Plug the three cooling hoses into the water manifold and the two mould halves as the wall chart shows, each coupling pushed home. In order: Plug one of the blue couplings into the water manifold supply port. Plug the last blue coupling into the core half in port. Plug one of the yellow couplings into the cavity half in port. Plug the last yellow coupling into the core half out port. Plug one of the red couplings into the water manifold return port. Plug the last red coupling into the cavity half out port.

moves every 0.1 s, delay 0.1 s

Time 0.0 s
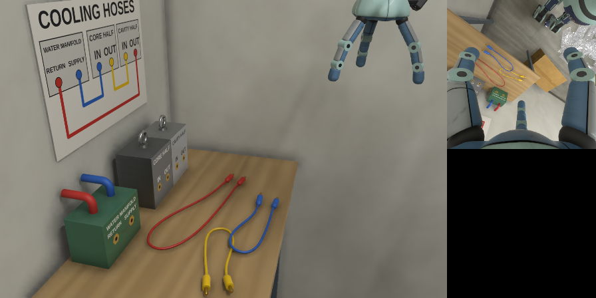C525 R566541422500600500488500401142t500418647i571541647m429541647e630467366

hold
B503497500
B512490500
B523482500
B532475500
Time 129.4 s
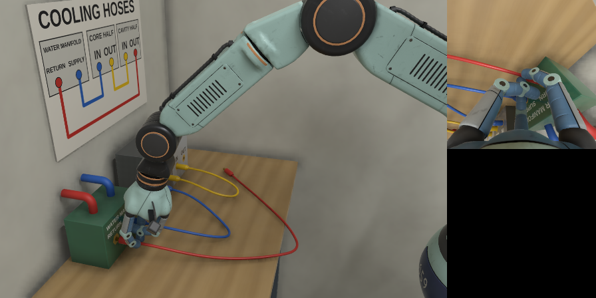C525 R456628410477597506406476525012t500523616i508504646m491504646e539515397

hold
Rt500500498
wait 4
Rt500500501
Rt500500502
R500501499500499500500
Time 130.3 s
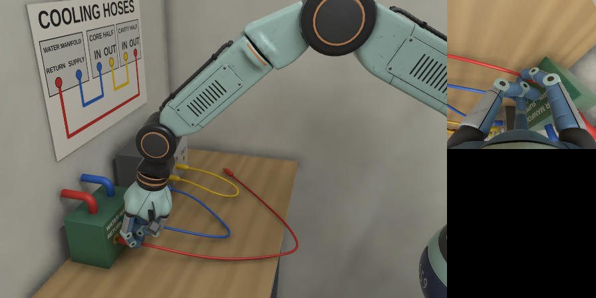C525 R456628410477597506406476525011t500523614i508503646m491504646e539515397

R499501498
R496501499t500500498
R494500501m509497495
R493499502t500500498m514497492
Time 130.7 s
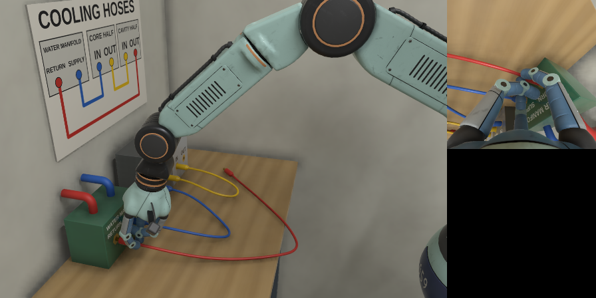C525 R455628410477597506406476525011t500523615i507502645m491502646e538517397

R491498502m520498489
R490498502i491503496m522501488
R489498503t500500501i484507494m523504488
R489499503i480506491m520505490
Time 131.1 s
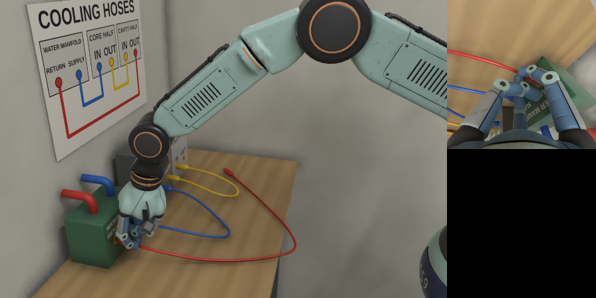C525 R453628410477597506406476525011t500523613i511496645m497496642e538518397

R487498504t500500502i477504489m517507492
R486497504t500499502i476504488m515509494
R486497504i476504489m511511497
R487500502
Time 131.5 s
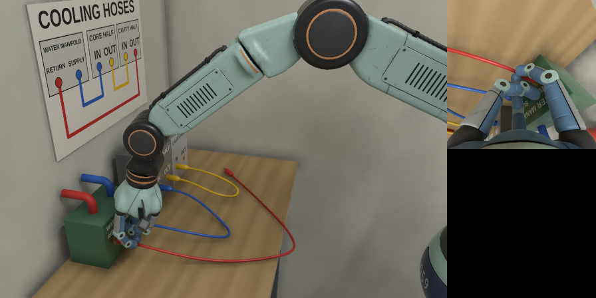C525 R451627411478597506406477525015t500523616i510491642m496490640e536521398

R491501501t500500497i491513501m503515503
R500502499i492514501m502517505
R506502498m500518506
R508502498i492514500m500518506
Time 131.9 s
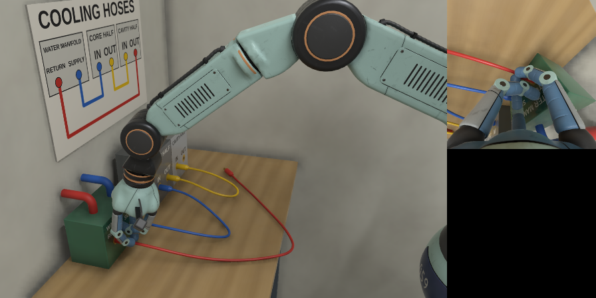C525 R451627411477597506406476525010t500523613i507496643m493495642e537519398

R508503498t500500501i490513498m503517504
R505503499i487510495m507515501
R501502500
hold
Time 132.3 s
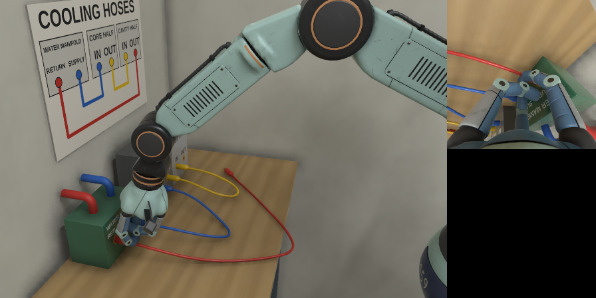C525 R454628410477597506406476525012t500523614i505508645m494507646e538516397

hold
Rt500500499i508505500m491505500
Ri509505499m491505499
Ri509505499m491505499
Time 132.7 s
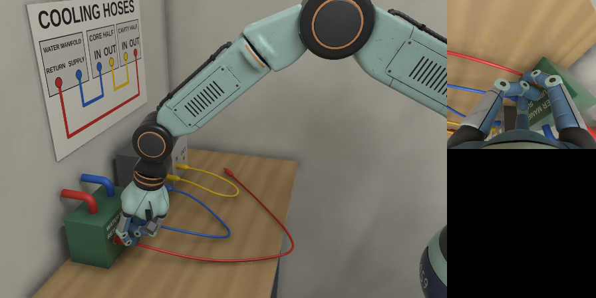C525 R454628410477597506406476525017t500523613i508510644m490509645e538517397

Ri509505499m492506499
Ri511504501m491504501
Rt500500501i508501502m493501502
Ri505499503m496499502
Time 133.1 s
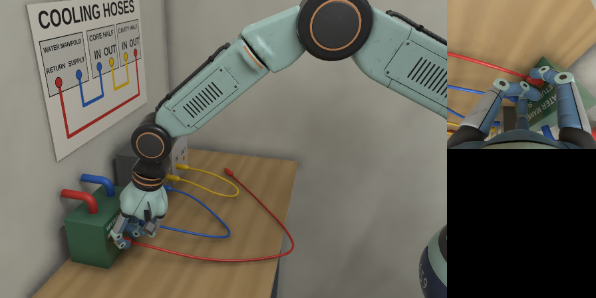C525 R454628410476597506406476525032t500523613i520515645m480515646e538517397

Rt500500502i501498502m499498501
Rt500500502
Rt500500502
Ri500499500
hold
R500499500
R500494500
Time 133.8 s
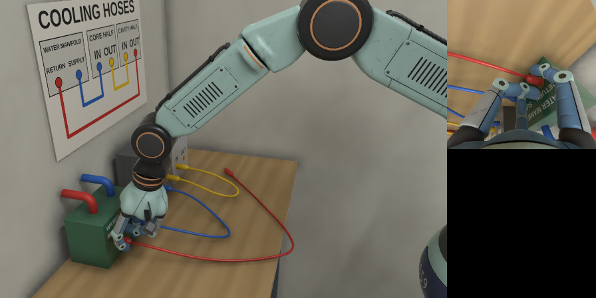C525 R454628410476597506406476525032t500523616i522513647m479513647e538517397

R501488502
R506481510500502501500
R512478520500505501500
R519481533501509501500
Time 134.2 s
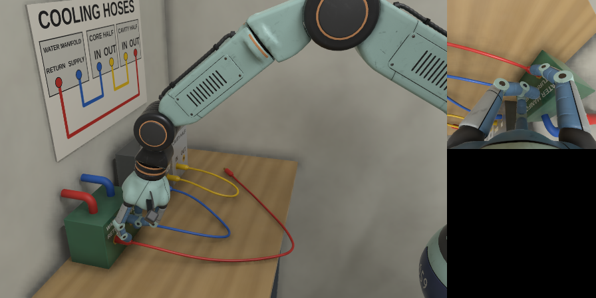C525 R455622413476597507407475527032t500523616i522513647m479513647e540513398

R525488544501512501500
R528495550501513502500
R529499552501514502500
R529500552501514502500
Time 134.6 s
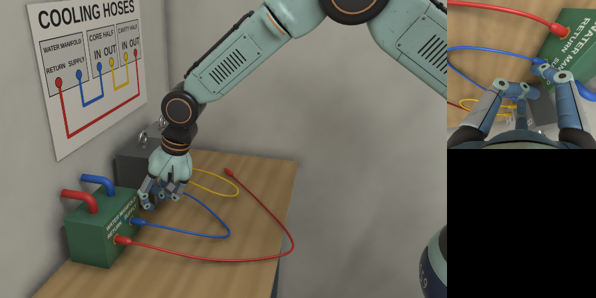C525 R466618432475596512414472542032t500523616i522512647m479513647e547505405

R529500552501514502500
R529500552502514501500
R530500553502514501500
R530500553502514502500
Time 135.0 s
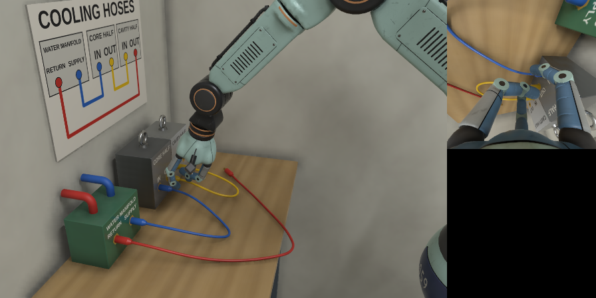C525 R480618458476595520427469561032t500523616i522512647m479513647e554502416

R529500552502514502500
R529501552502514501500
R528501552503513501500
R529503553503514501500
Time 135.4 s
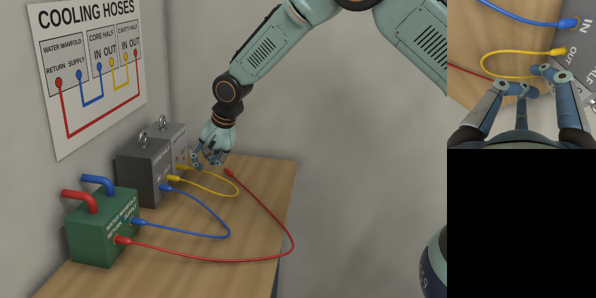C525 R493618481478594527441465573032t500523616i522512647m479513647e558502425

R529507552502514501500
R525513546502512501500
R521519539502510501500
R514518525502507501500
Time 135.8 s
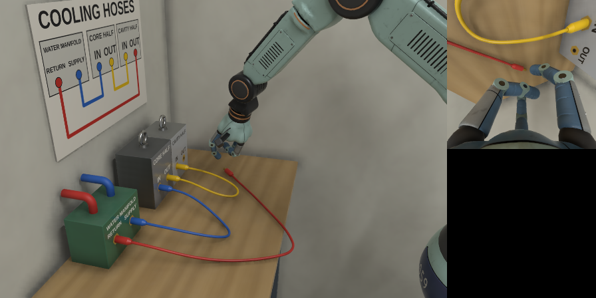C525 R503622500481593532455463581032t500523616i522512647m479513647e560506433

R508513513502504500500
R502506505
R500502501
hold
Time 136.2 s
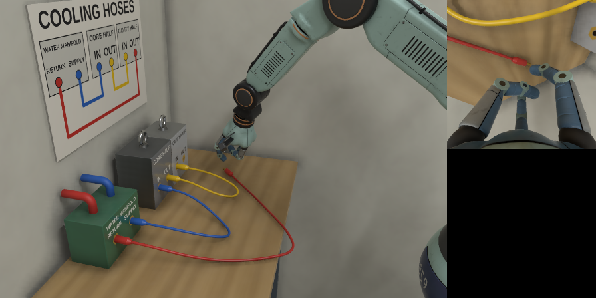C525 R505627505483592535459461583032t500523616i522512647m479513647e560510437

R500500500
R500501500
R498508500499500500500
R496515500499499499500
R496520500499499499500
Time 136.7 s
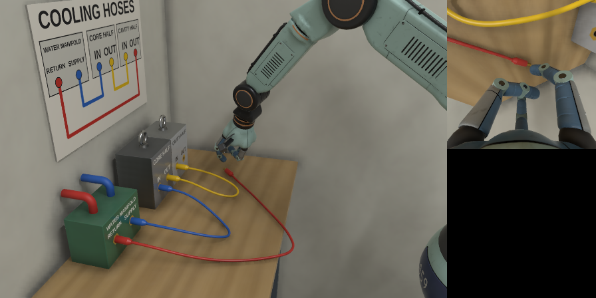C525 R505629505483592534459462583032t500523616i522512647m479513647e559513438

R497521500499499500500
R499518500
R500514500
R500509500
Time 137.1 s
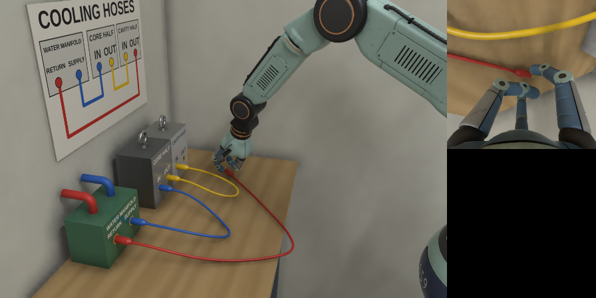C525 R504637505483593533458463583032t500523616i522512647m479513647e557518440

R500505500
hold
hold
hold
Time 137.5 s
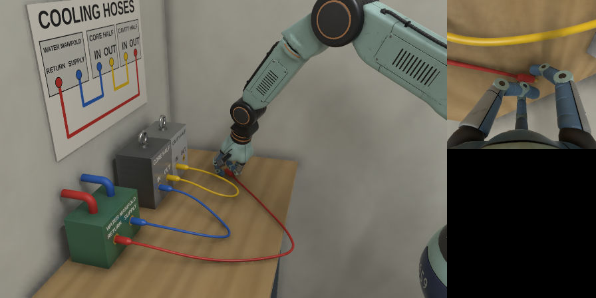C525 R504639505483593533458463583032t500523616i522512647m479513647e556519441

Ri492495500m508495500
Ri491495501m509495501
Ri491495500m509494500
Ri490494499m508495499
Ri489494498m509495498
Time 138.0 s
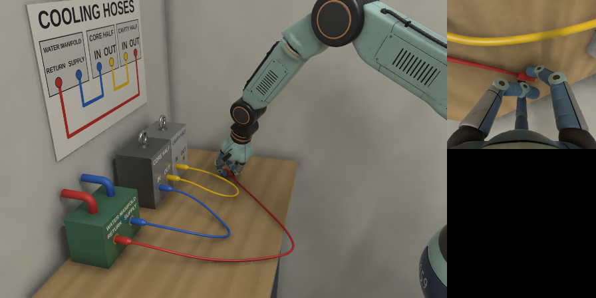C525 R504639505483593533458463583022t500523616i515509648m486508648e557519441

Ri489494498m513493496
Ri487493496m514494495
Rm515495494
Ri487494495m514496495
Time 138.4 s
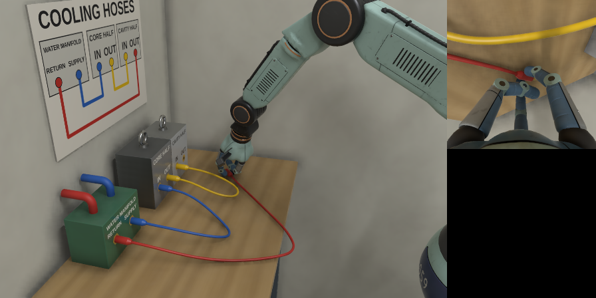C525 R504638505483593533458462583019t500523616i513506650m487505649e557519441

hold
Ri486495494
hold
R500503499
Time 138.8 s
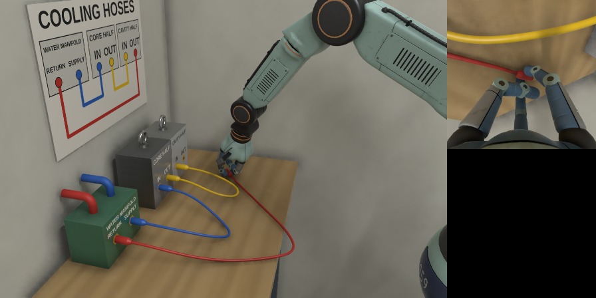C525 R504638505482593533458462583018t500523616i513506650m487505650e557519441

R500500500500498499500
R500495502500496499500
R499485505499492500500
R497477507499489500500
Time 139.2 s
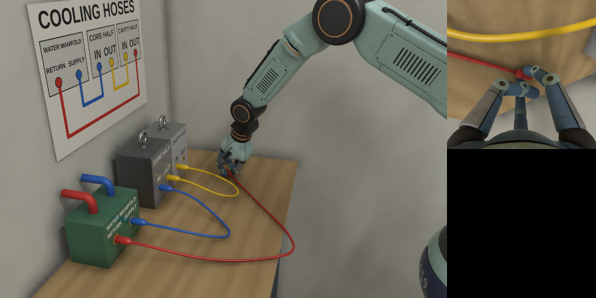C525 R504637506482593532454463581017t500523616i514504650m487503649e558517441

R493476507500486500500
R490481504500483500500
R486486503500481500500
R483491502500480500500
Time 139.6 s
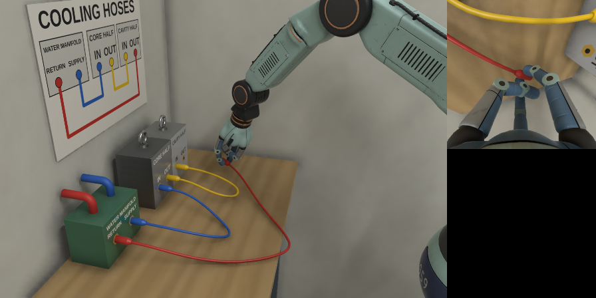C525 R500627508475593527437463569017t500523616i514504650m487503649e560514441

R482497501499480500500
R481500500499480500500
R480502501500481500500
R479503501500481501500
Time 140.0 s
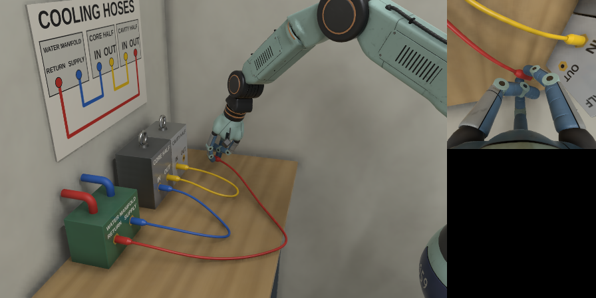C525 R493626508469593519422464550017t500523616i514504650m488503649e560518443

R481505501500482501500
R484505502500484500500
R488504501500489500500
R492503501500493501500
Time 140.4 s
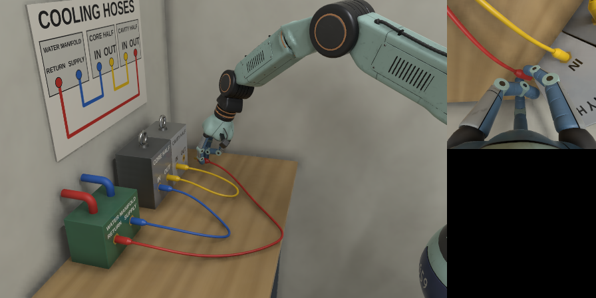C525 R485628508465593510411464528017t500523616i514504650m488502649e557526446

hold
hold
hold
R497498499
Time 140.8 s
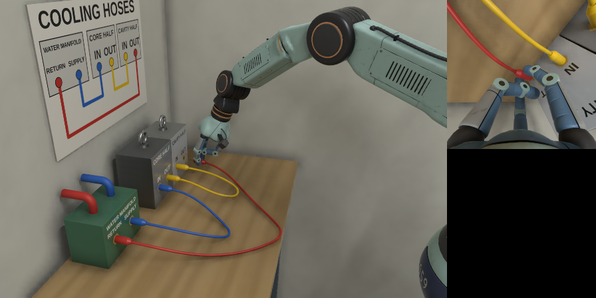C525 R482628508464593508410463523017t500523616i514504650m488502649e557529447

R493497499
R491498500
R490500502
R491500502
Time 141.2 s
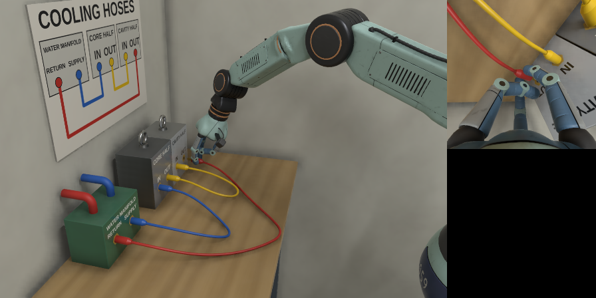C525 R480628508464593508410463523017t500523616i514504650m488502649e556530447

R493500502
R495500502
R496500502500500499500
R496499502
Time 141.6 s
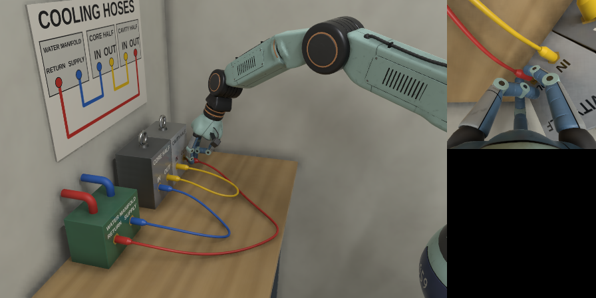C525 R477628509464593508410463523017t500523616i514504650m488502649e555534447

R497499503500500499500
R497498504499500499500
R496498504499500499500
R495499503500500499500
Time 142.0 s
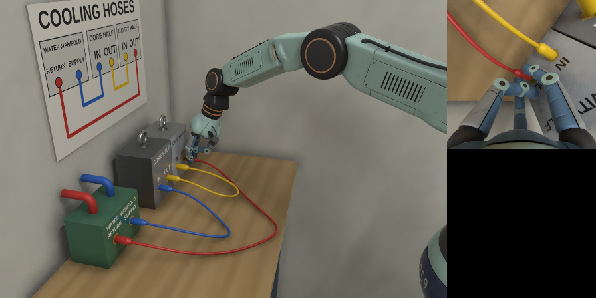C525 R476627510466594507409465523017t500523616i514501650m488500649e554538448

R494499502
hold
hold
R499500502
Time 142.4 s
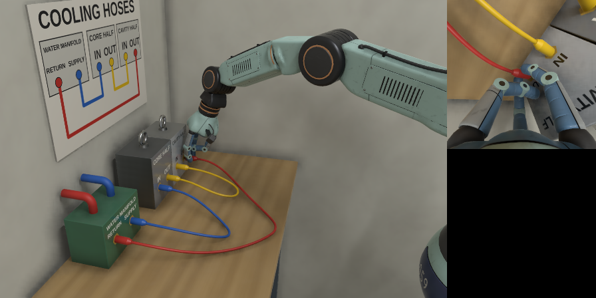C525 R475627511467594507409466523017t500523616i514499649m488500648e554540449

R499501502
R499501501
R500501499
hold
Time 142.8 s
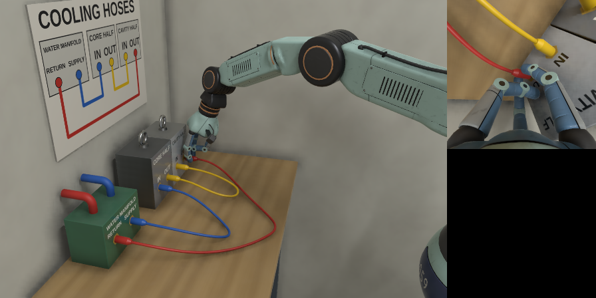C525 R475627511467594507409466523017t500523616i514499649m488500649e554540449

hold
hold
hold
Ri506504500m493505500
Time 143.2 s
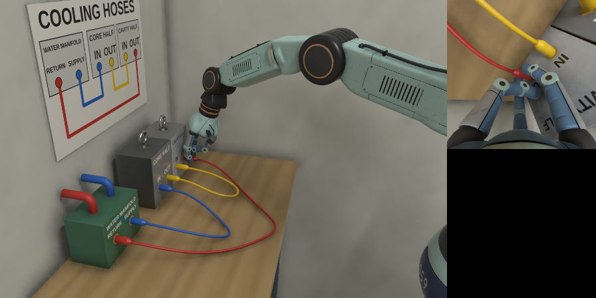C525 R475627511467594507409466523017t500523616i514500649m488500649e554540448

Ri509505499m491505499
Ri509505499m491505499
Ri510506500m489506500
Ri503506500m496506500
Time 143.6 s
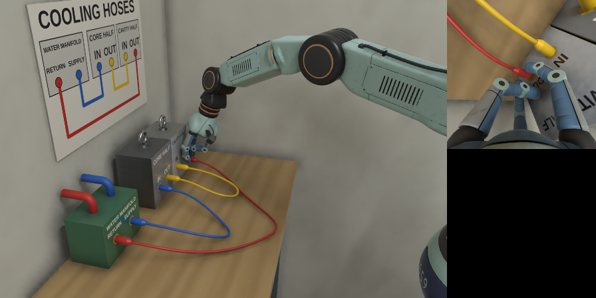C525 R475627511467594507409466523030t500523616i523505648m479506648e554540448

Ri499505499m499505500
Ri497504499m502504499
Ri498503499
Ri499502499
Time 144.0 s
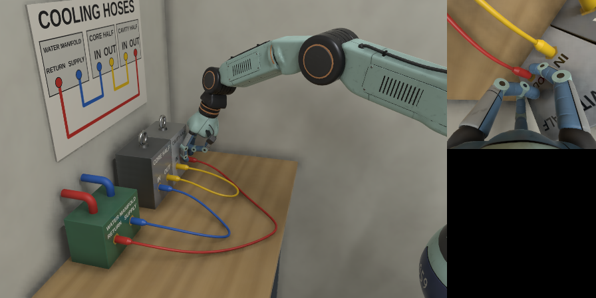C525 R475627511467594507409466523032t500523616i522511647m478511647e554540448

hold
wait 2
R506502497499500497500
R512504494499501494500
R513504494499501493500
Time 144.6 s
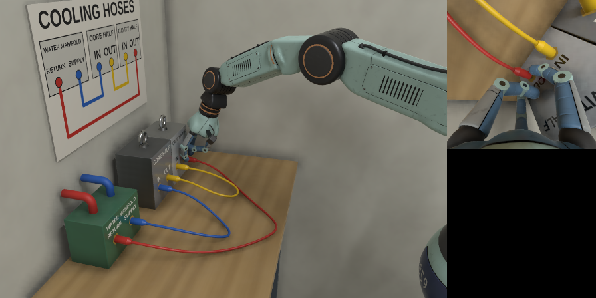C525 R477628510469595507408469523032t500523616i521512647m478512647e554538448

R512503494499501493500
R507502496
R502501499
hold
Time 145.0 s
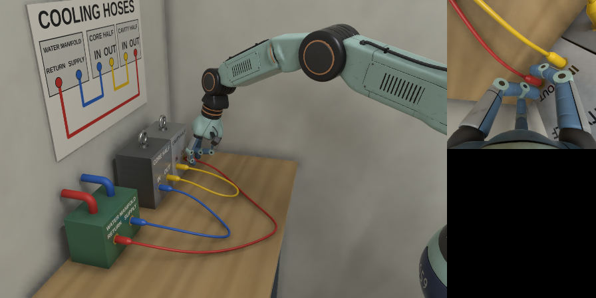C525 R481629508476597506406476525032t500523616i521512647m478512647e553537447

hold
Ri491495500m508496500
Ri488494499m512494499
Ri488493498m512493498
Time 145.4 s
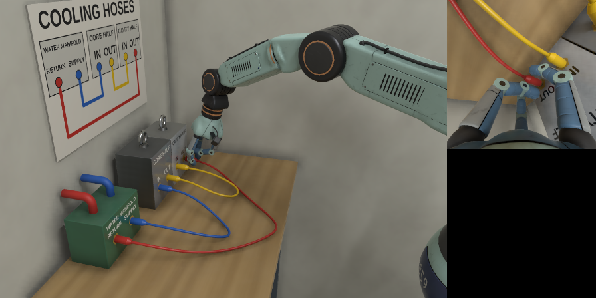C525 R481629508477597506406476525027t500523616i518510647m482510647e553538447

Ri487493496m514492496
Rm512493495
Ri487493494m515493493
Ri486493493m515494493
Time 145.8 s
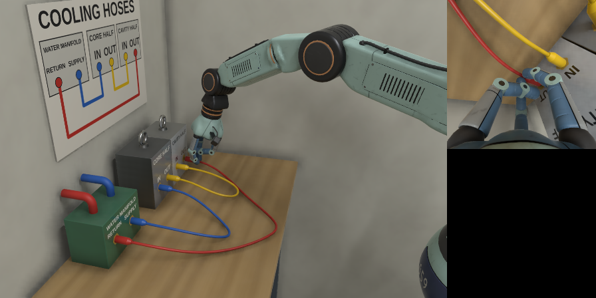C525 R480629508476597506406476525013t500523616i509505646m491504646e553538447

Rm514495493
hold
Ri487496493m513496493
Rt500500498i488496494
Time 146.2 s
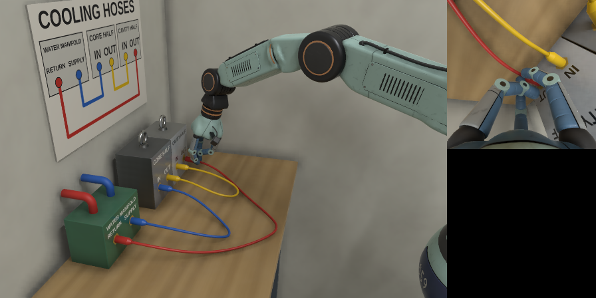C525 R480629508476597506406476525011t500523615i509503647m491503646e553538447

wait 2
R499498501
R496496502
R491496503
R488498504
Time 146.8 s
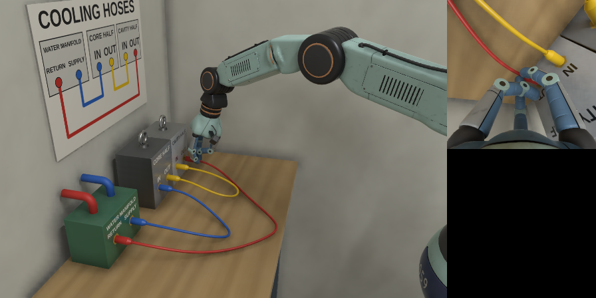C525 R479628509477597506406476525011t500523614i509500646m491500646e553539448

R487499503t500500502i489501496m512501495
R488498503500500500500i489505497m511505496
R489498502i490508498m510508497
R489498502t500500498i490510499m510510499
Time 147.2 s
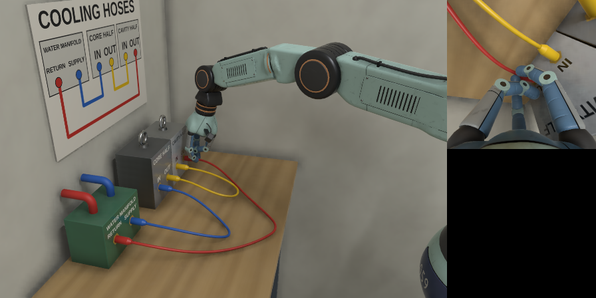C525 R476627510478597505406477525015t500523616i509492644m492492643e552549449

R490499501t500500497i490511499
R493501500
R500501499
R506501497
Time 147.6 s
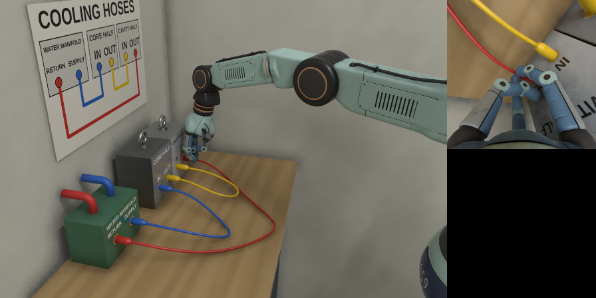C525 R476627510478597506406477525013t500523613i509494645m492494644e552549449

R510501496
R510501496
R507501498t500500502i490500496m511500495
Rt500500503i490496495m512496494
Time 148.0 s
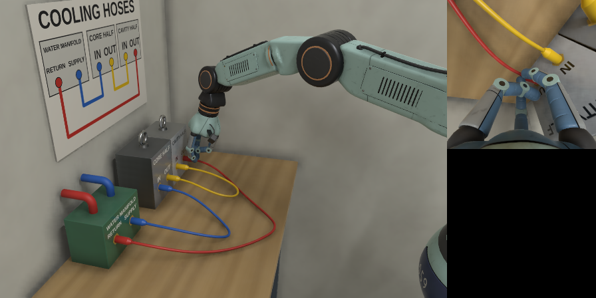C525 R479627509477597506406476525012t500523613i508505647m491505647e553540448

R502501499t500500502i490495494m513494493
Rt500500498i489494493
Rm513495492
Ri508505500m493505500
Ri509505499m491505499
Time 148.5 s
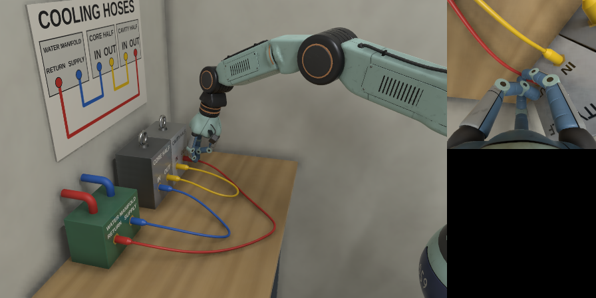C525 R479627509477597506406476525011t500523614i507505647m492504647e553539448

Ri509505499m491505499
Rt500500501i511506500m490505499
Ri508504501m492505501
Rt500500502i505502501m495503501
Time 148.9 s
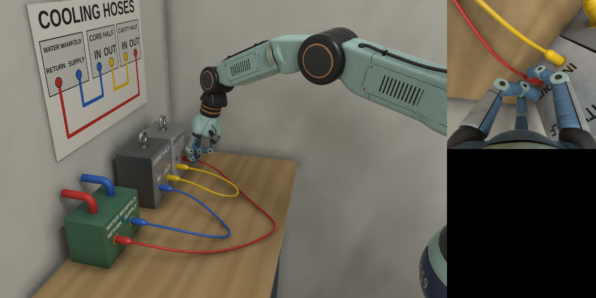C525 R480628509477597506406476525025t500523613i517510645m483509645e553539448

Rt500500502
Rt500500502
hold
hold
R500501500
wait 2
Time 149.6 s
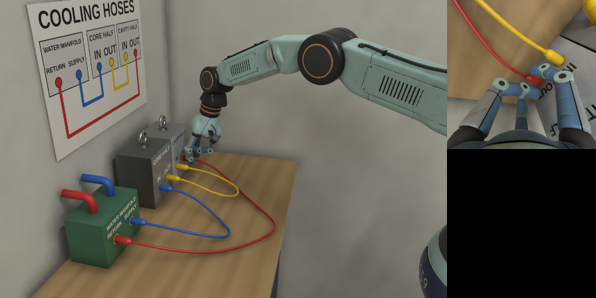C525 R480628509477597506406476525032t500523616i521512646m479512646e553539448

R500501499
hold
hold
hold
